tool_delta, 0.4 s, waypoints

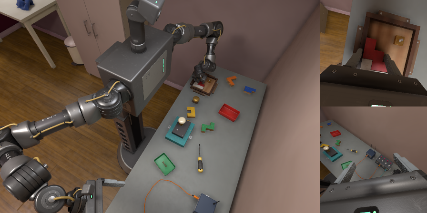R -108 666 82, 85 52 6, 26 -33 -91, 110. L 340 1138 1027, 20 91 36, 87 0 -49, 64. Base. Camera 1173, 1 83 56, 100 -2 0

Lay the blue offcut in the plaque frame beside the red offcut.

R500500500 L506501488500500500506 B500500500
